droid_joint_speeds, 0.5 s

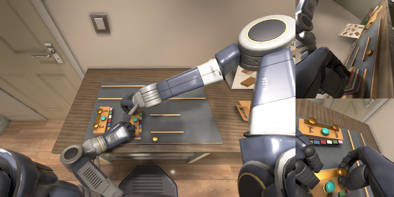R joints 8 103 -120 104 57 -34 66, 400 85 957, 0 -1 -100, 59 80 -1, 17, tips 15 32 124, 23 64 125, 7 63 125, -10 43 56, -22 42 51. L joints 72 -45 -22 127 58 -106 -118, 302 68 947, 53 -40 -75, -25 77 -59, 0, tips 21 -44 81, 17 -49 125, 6 -44 74, -10 -40 66, -22 -39 59. Torso joints 627. Base. Head 0 54. Camera 106 -1 1479, 59 0 -81, 0 -100 0

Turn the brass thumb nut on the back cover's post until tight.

[-0.46, -0.26, 0.24, -0.11, -0.08, -1.46, 1.54, 0.98, 0.003, 0.006, -0.001, 0.001, -0.002, -0.001, -0.002, 0.000, 0.000, 0.000, 0.000, 0.000, 0.000, 0.000, 0.000, 0.00, 0.00, 0.00, 0.00, 0.00, 0.00, 0.00, 1.00, 0.000, 0.000, 0.000, 0.000, 0.000, 0.000, 0.000, 0.000, 0.000, 0.000, 0.000, 0.000, 0.000, 0.000, 0.000, -0.001, 0.000, 0.000, 0.000, 0.00, 0.00]
